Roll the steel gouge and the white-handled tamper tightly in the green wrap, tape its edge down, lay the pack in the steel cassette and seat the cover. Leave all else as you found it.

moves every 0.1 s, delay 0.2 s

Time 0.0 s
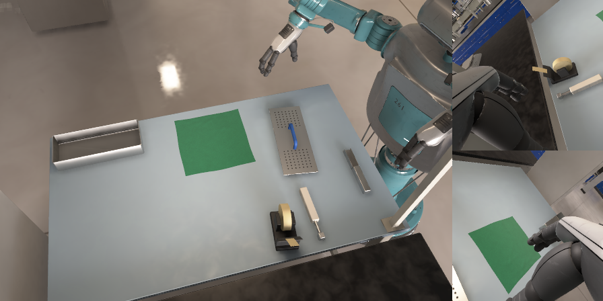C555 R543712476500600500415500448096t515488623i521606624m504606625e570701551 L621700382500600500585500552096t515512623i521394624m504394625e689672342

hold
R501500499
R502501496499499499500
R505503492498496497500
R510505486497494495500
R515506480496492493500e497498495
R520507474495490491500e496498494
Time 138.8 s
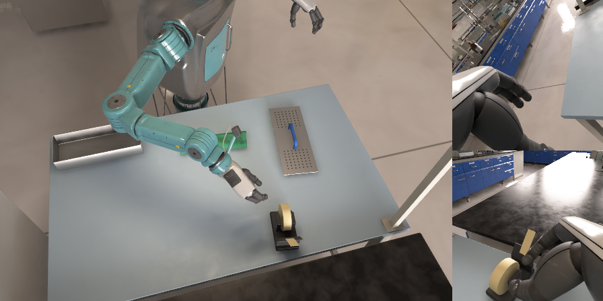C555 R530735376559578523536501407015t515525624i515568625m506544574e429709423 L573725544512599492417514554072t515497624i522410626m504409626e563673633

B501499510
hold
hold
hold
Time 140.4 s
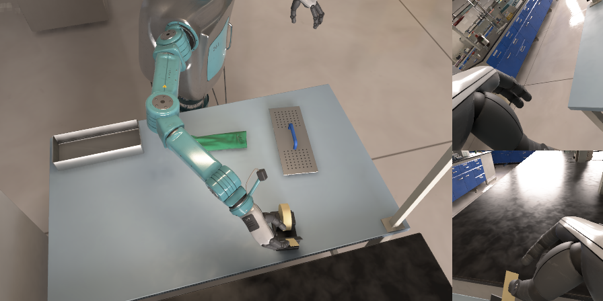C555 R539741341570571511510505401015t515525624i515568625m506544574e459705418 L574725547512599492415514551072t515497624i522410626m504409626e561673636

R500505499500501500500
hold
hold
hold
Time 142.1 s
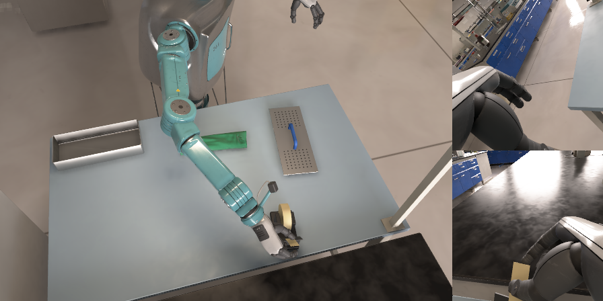C555 R546751341570571510509505401015t515525624i515568625m506544574e466709419 L573725547512599492415514551072t515497624i522410626m504409626e561673636

R500499501t500505500i500495500
R500499502
R500499502i500495500e498495500
R500499503t500504500i501495500
R500498503t500504500i501495500
R499498503i501495500
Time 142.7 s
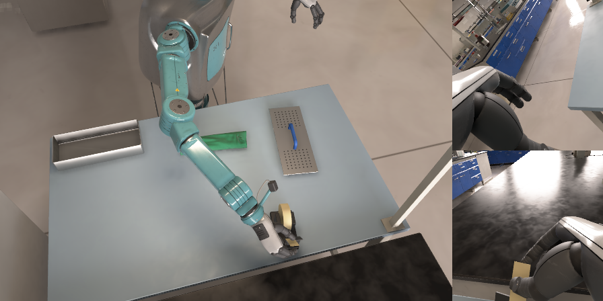C555 R546750341570571510509505400008t515530624i515563625m506544574e465707418 L573725547512599492415514551072t515497624i522410626m504409626e561673636

R499498503t500504500i500495500
R500498503t500504500i500495500
R500499502t500504500i500495500
Rt500504500i501495500
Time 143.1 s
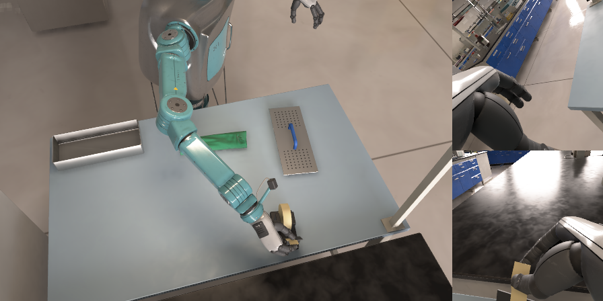C555 R545750343570571510509505400001t515534624i516557626m506544574e463706418 L573725547512599492415514551072t515497624i522410626m504409626e561673636

Rt500504500i501494499
Rt500504500i501494499
Rt500505500i501495498
Rt500506500
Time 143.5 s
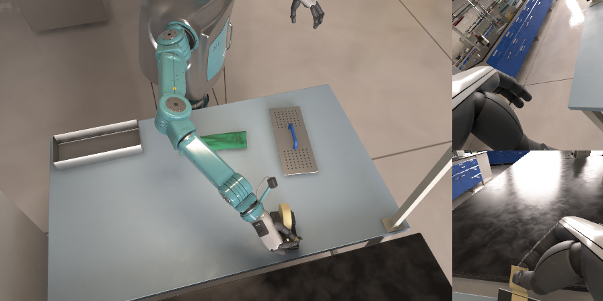C555 R545749343570571510509505401000t516538625i517552626m506544574e463706418 L573725547512599492415514551072t515497624i522410626m504409626e561673636

Rt500505499i500497499
Rt500511497i501491497m500500499
Rt501516495i502486495m500500497
R500500502498500500500t501519493i503484493
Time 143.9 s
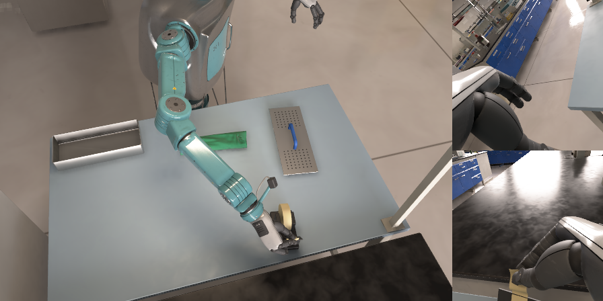C555 R545749343570571510509505401000t515538626i517551625m506544574e463706418 L573725547512599492415514551072t515497624i522410626m504409626e561673636

R500499504497500500500m500500497
R499498507494500500500m500500497
R498498511489500500500t501517494m500500497e477499500
R498499514488500499500m500500497e475501500
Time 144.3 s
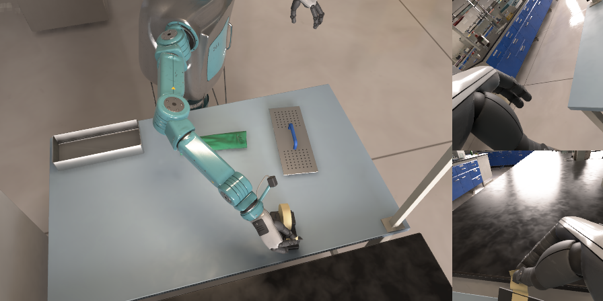C555 R545749344570571507508502400000t515539625i517551626m506544571e460705418 L573725547512599492415514551072t515497624i522410626m504409626e561673636

R500498515490499498500m500500497
R500498514492499499500m500500497
R500496512494500499500m500500497
R499493509496500499500m500500497
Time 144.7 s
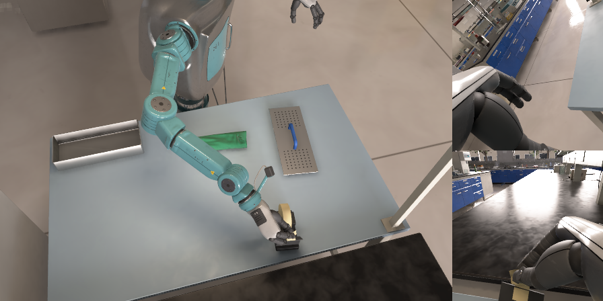C555 R545748349571570497509486401000t516540625i517552626m506544567e451706418 L573725547512599492415514551072t515497624i522410626m504409626e561673636

R500490506498500500500
R501486503m500501498
R501482500
R500481499
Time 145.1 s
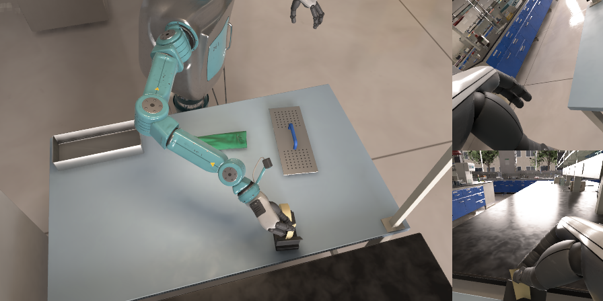C555 R544746352571570493509481402000t515540625i517552626m506544564e447706419 L573725547512599492415514551072t515497624i522410626m504409626e561673636

R499485498
R500490498
Ri503483493
hold
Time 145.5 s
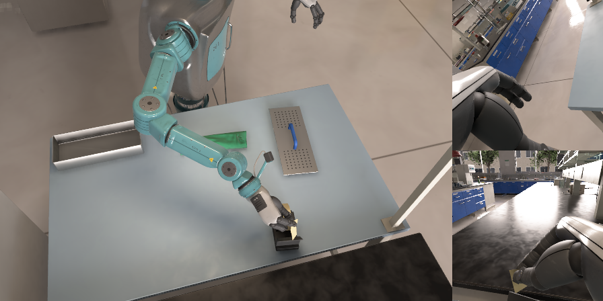C555 R544738352572570493509481402000t515540625i517552626m506545563e447705419 L573725547512599492415514551072t515497624i522410626m504409626e561673636

hold
hold
hold
hold
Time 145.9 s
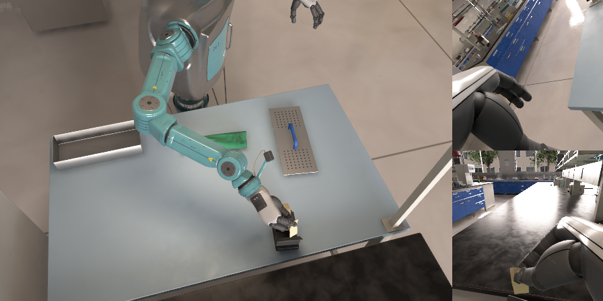C555 R544738352572570493509481402000t514540625i517552626m506545563e447705419 L573725547512599492415514551072t515497624i522410626m504409626e561673636

hold
hold
hold
hold
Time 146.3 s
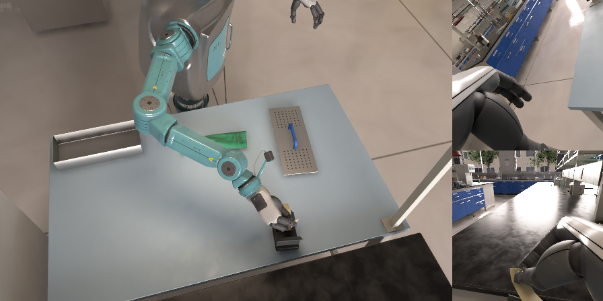C555 R545738352571570493509481402000t513540625i517551626m506545563e447705419 L573725547512599492415514551072t515497624i522410626m504409626e561673636

hold
hold
hold
hold
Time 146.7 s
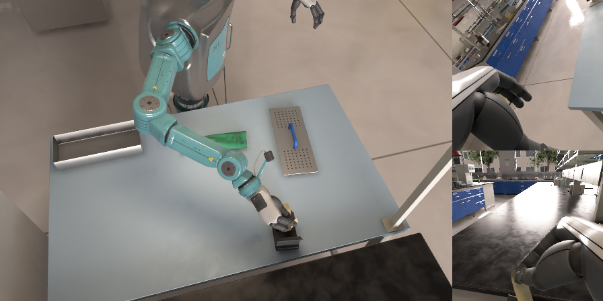C555 R545738352571570493509481402000t513540625i517551626m506545563e447705419 L573725547512599492415514551072t515497624i522410626m504409626e561673636

hold
hold
hold
hold
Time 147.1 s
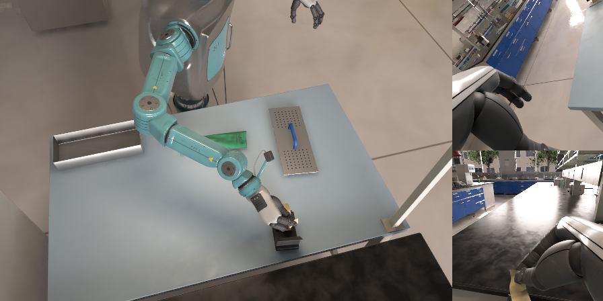C555 R545738352571570493509481402000t513540625i517551626m506545563e447705419 L573725547512599492415514551072t515497624i522410626m504409626e561673636

hold
R500491501 L506502505
R501481503 L515505511501501501500
R504473515499498500500 L527509521501502502500
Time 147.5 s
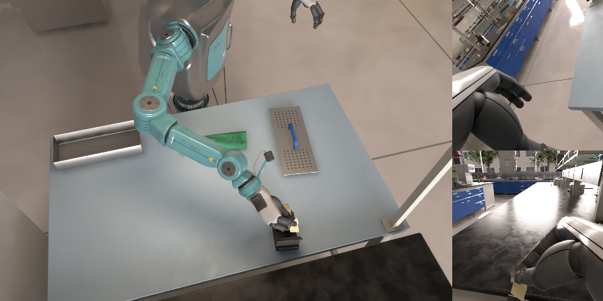C555 R544738352571570493509481402000t513540625i517551626m506545563e447705419 L574725547512599492415514551072t515497624i522410626m504409626e561674637

R508472530500496500500 L538512528501503503500
R513479547500495500500 L545514534502503503500
R517489560500493500500 L547515536502503503500e490525527
R518496566500492500500 L547516536502503502500e490521522
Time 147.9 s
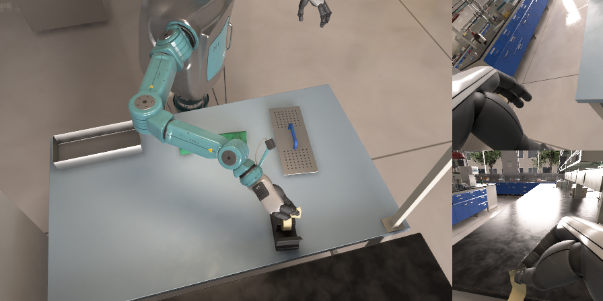C555 R547727360572569495512481403000t513540625i517551626m506545563e443705419 L586729557509599493416511554072t515497624i522410626m504409626e558684649

R518498568500492500500 L548515535502503502500e493518516
R518500568501492500500 L548515536503503502500e496514510
R519501569501492500500 L547515536503503502500e498511506
R519502569501492501500 L546515534502502502500e501507501
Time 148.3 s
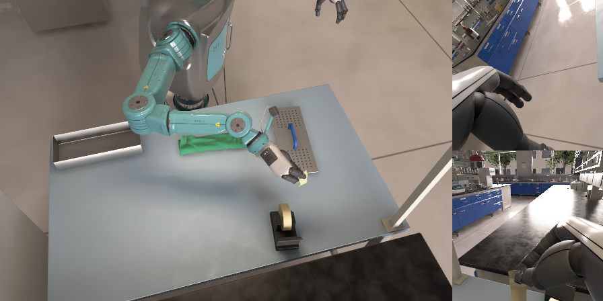C555 R554725388572569502522480404000t513540625i517551626m506545563e442705420 L606735572504600496418506558072t515497624i522410626m504409626e555692656

R520501569501492501500 L543514531502502502500e504507498
R519500568501492500500e524484498 L532510524502502501500e504504495
R518501568500492500500e530482499 L520507516
R518500568500492500500e534481500 L510502507501501500500
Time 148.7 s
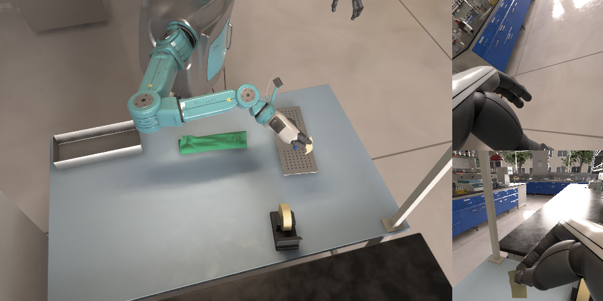C555 R561725417571570511532481407000t513540625i517551626m506545563e449701419 L624741586500600499420501560072t515497624i522410626m504409626e556695655

R519500569501492500500e542481503 L504501503
R519500568501492500500e546482506
R519500568500492500500e551481511
R519500568500492501500e554481516
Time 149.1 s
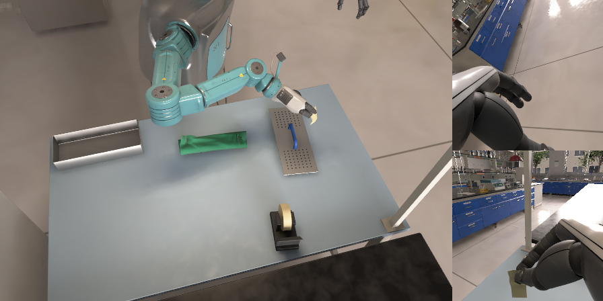C555 R569725446570569519542482411000t513540625i517551626m506545563e466693420 L627742589500600500421500562072t515497624i522410626m504409626e557695655

R519500569500491500500e554481521
R519501568500492500500e556484528
R519500568500492500500e554486532
R518500568501492500500e551490536
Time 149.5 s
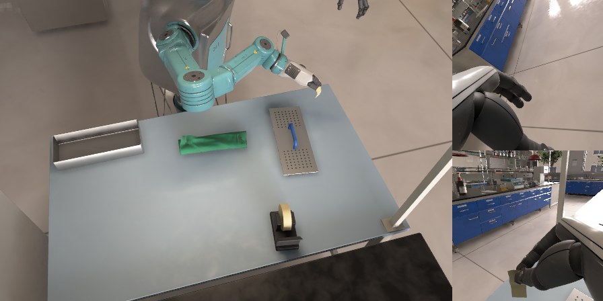C555 R576725475567570526552481417000t513540625i517551626m506545563e489685429 L627742589500600500421500562072t515497624i522410626m504409626e557695655

R519499568501492500500e548493540
R519500568500492500500e545494545
R519500569500492500500e541498546
R518500569500492500500e538505547
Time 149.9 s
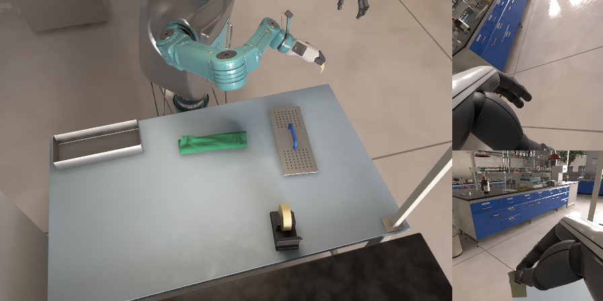C555 R584725504563570534561482423000t513540625i517551626m506545563e510682446 L627742589500600500421500561072t515497624i522410626m504409626e557695655

R518500568500492500500e535515547
R518501568501492500500e530514549
R519502567501492500500e525513551
R518504567500492499500e523526549
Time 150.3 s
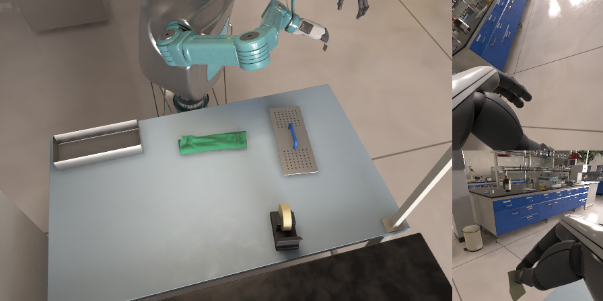C555 R591725533559570540569482430000t513540625i517551626m506545563e524686467 L627742589500600500421500561072t515497624i522410626m504409626e557694655

R518508563500492499500e521542546
R514520549500494499500e515545538
R510530533500496500500e508540526
R505531516e504535514
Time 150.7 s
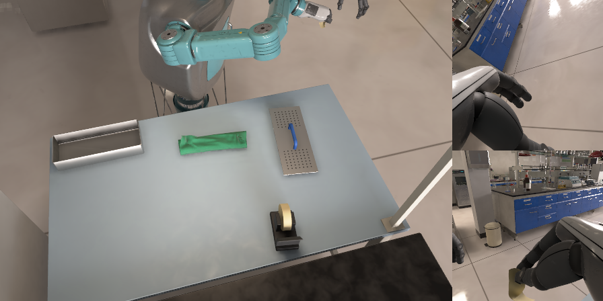C555 R598728561554570547576483438000t513541625i517551626m506545563e532699486 L627742589500600500421500561072t515497624i522410626m504409626e557695655

R502526505e501526504
R501515499
R501505499501500499500
hold
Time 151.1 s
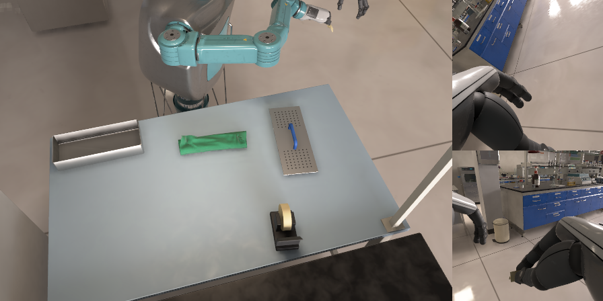C555 R599740567553570548578483440000t513541625i517551626m506545563e533710490 L627742589500600500421500562072t515497624i522410626m504409626e557694655

hold
hold
B500500499
R499500500 B497497494
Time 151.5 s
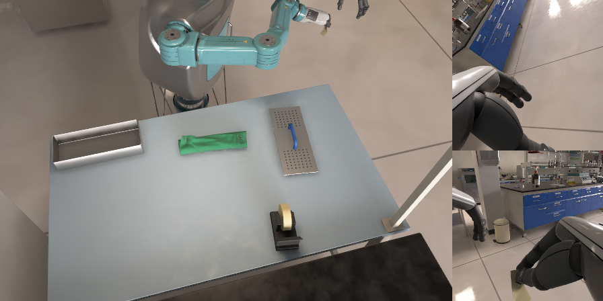C555 R600740567553569548578483439000t512540625i517551625m506545563e533710490 L627742589500600500421500562072t515497624i522410626m504409626e557694655

B492492484
B485487472
B479481461
B474477452
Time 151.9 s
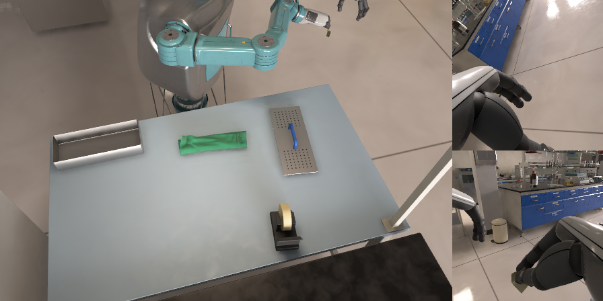C555 R597740561555570547576483437000t512541625i517551626m506545563e525710485 L626743583500600500423500564072t515497624i522410626m504409626e557695649

B469473443
B465470435
B461467430
B459466426
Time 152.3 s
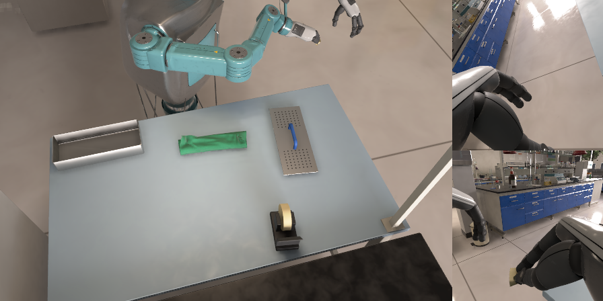C555 R581740535561570538565483426000t512541625i517551626m506545563e496710469 L612743551500600500434500575072t515497624i522410626m504409626e554694625

B458465423
R500500501499500500500 B457465422
B458465423
B459466425
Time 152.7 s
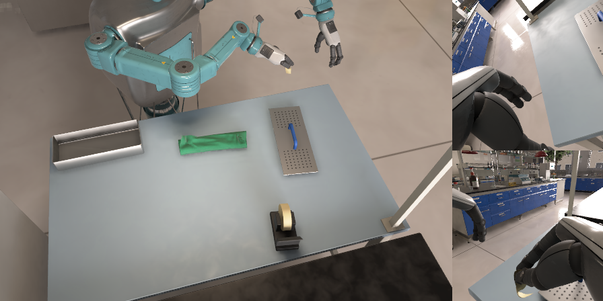C555 R549740501568569523547483413000t512541625i517551626m506545563e451710456 L584742510500600500453500588072t515497624i522410626m504409626e544694594

B462468430
B466471436
B470474444
B475478453
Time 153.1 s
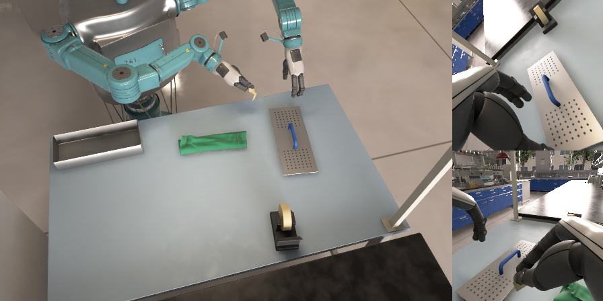C555 R512740475572570507527482405000t512540625i517551625m506545563e408710453 L548742477500600501473499596072t515497624i522410626m504409626e529694569

B480483463
B486488473
B492493484
hold
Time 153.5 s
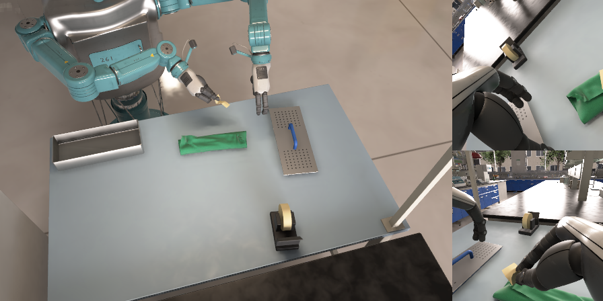C555 R487740465572569497514482403000t511540625i517549625m506545563e385710456 L523742461500600500486500599072t515497624i522410626m504409626e518694556

hold
hold
hold
hold
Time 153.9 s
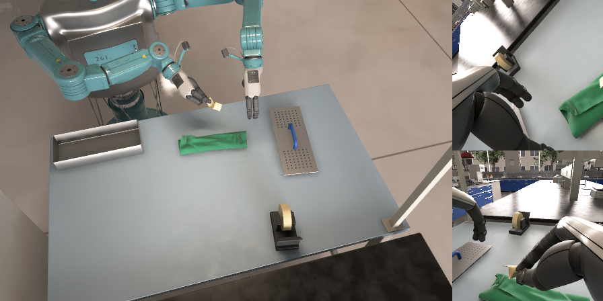C555 R485740463572570496512482402000t510541625i517549625m506545563e383710456 L520743459500600500488500599072t515497624i522410626m504409626e517694555

hold
hold
hold
hold
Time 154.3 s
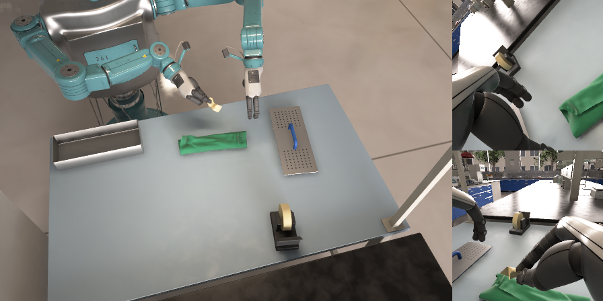C555 R485740463572570496512482402000t510541624i517549625m506545563e383710456 L520742459500600500488500599072t515497624i522410626m504409626e517694555

hold
hold
hold
hold
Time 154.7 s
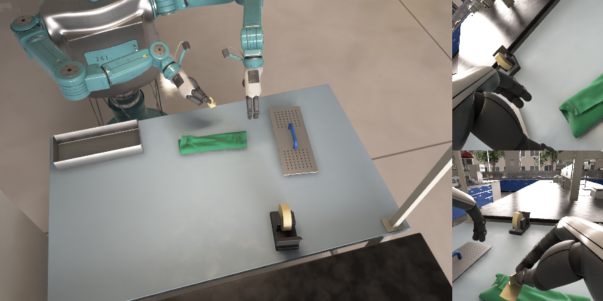C555 R485740463572570496512482402000t510541624i517549625m506545563e383710456 L520742459500600500488500599072t515497624i522410626m504409626e517694555

R500505499 L500500498
R500510498e498513499 L500500497
R499518497e498523500 L499500496
R499523497e496528500 L499499496
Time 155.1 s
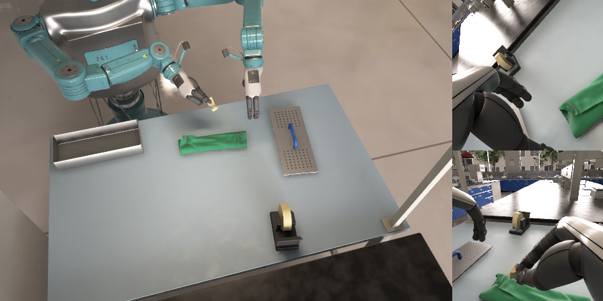C555 R485741463572570496512482402000t510541624i517549625m506545563e383712456 L520742459500600500488500599072t515497624i522410626m504409626e517694555

R499520497e497524501
R500514497e497517501
R500507498
hold
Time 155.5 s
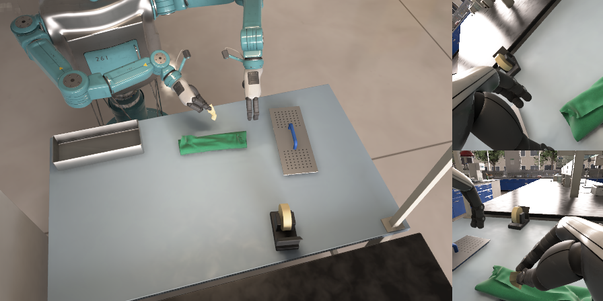C555 R484749462572570496512482402000t510541624i517549625m506545563e382722457 L520742458500600500488500599072t515497624i522410626m504409626e517694554

hold
R500500500501500500500
hold
hold
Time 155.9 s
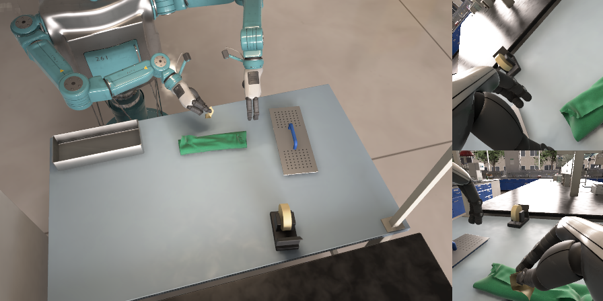C555 R484750462572570496512482402000t510541624i517549625m506545563e381722457 L520742458500600500488500599072t515497624i522410626m504409626e517694554

hold
hold
hold
hold
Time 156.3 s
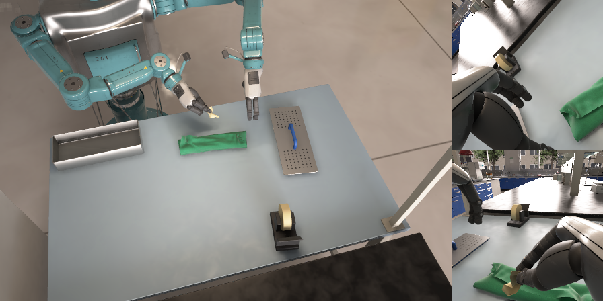C555 R484750462572570496512483402000t510541624i517549625m506545563e381722457 L520742458500600500488500599072t515497624i522410626m504409626e517694554

hold
hold
hold
hold
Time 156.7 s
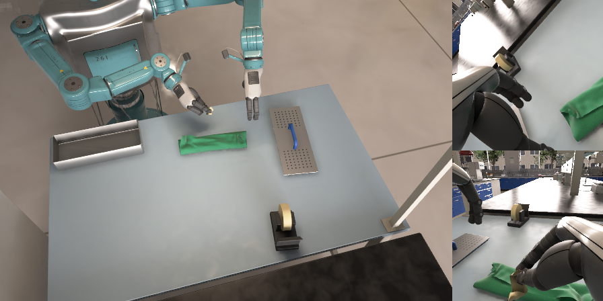C555 R484750462572570496512483402000t510541624i517549625m506545563e381722457 L520742458500600500488500599072t515497624i522410626m504409626e517694554

hold
hold
hold
hold
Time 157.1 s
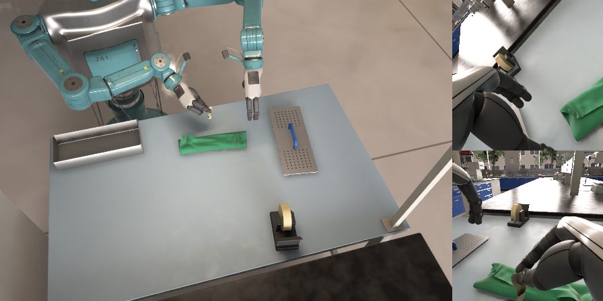C555 R484750462572570496512483402000t510541624i517549625m506545563e381722457 L520742458500600500488500599072t515497624i522410626m504409626e517694554

hold
hold
hold
hold
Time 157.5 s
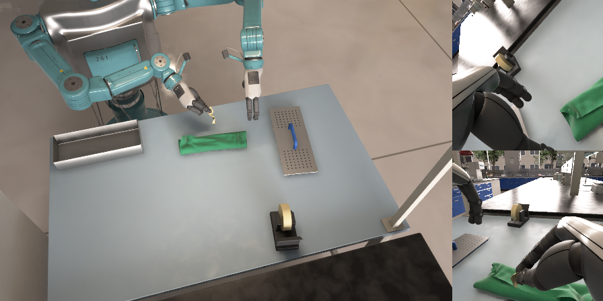C555 R484750462572570496512483402000t510541624i517549625m506545563e381722457 L520742458500600500488500599072t515497624i522410626m504409626e517694554

hold
hold
hold
hold
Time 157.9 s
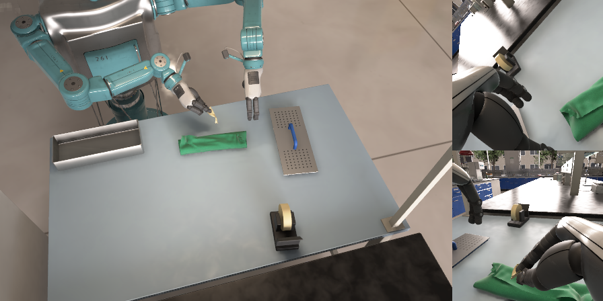C555 R484750462572570496512483402000t510541624i517549625m506545563e381722457 L520742458500600500488500599072t515497624i522410626m504409626e517694554

hold
hold
hold
hold
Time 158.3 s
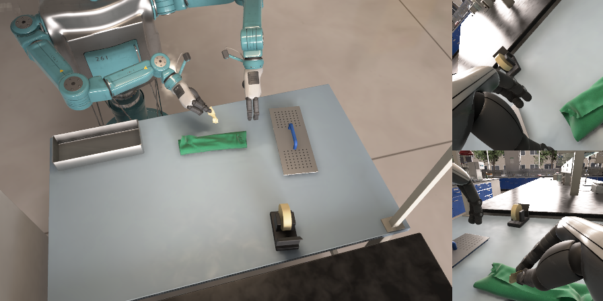C555 R484750462572570496512483402000t510541624i517549625m506545563e381722457 L520742458500600500488500599072t515497624i522410626m504409626e517694554

hold
hold
hold
hold
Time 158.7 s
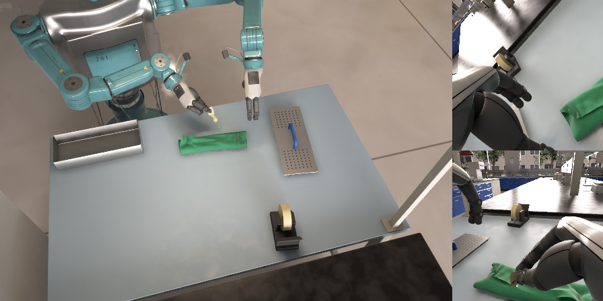C555 R484750462572570496512483402000t510541624i517549625m506545563e381722457 L520742458500600500488500599072t515497624i522410626m504409626e517694554

hold
hold
hold
hold
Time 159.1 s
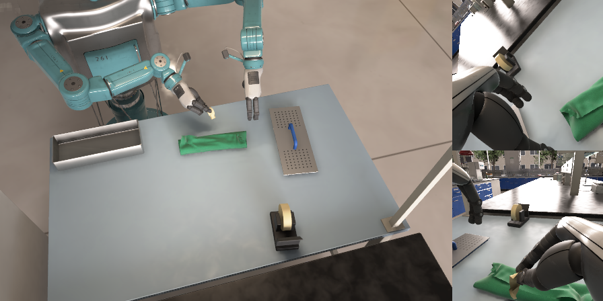C555 R484750462572570496512483402000t510541624i517549625m506545563e381722457 L520742458500600500488500599072t515497624i522410626m504409626e517694554

hold
hold
hold
hold
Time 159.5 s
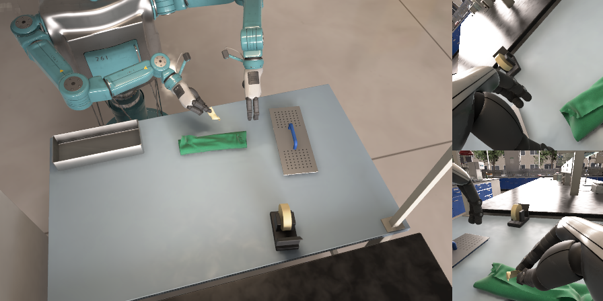C555 R484750462572570497512483402000t510541624i517549625m506545563e381722456 L520742458500600500488500599072t515497624i522410626m504409626e517694554

hold
hold
hold
hold
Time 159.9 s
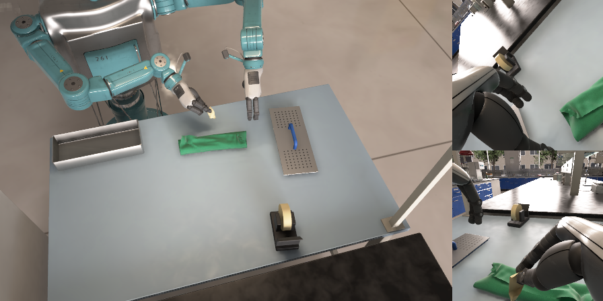C555 R484750462572570496512483402000t510541624i517549625m506545563e381722456 L520742458500600500488500599072t515497624i522410626m504409626e517694554

hold
hold
hold
hold
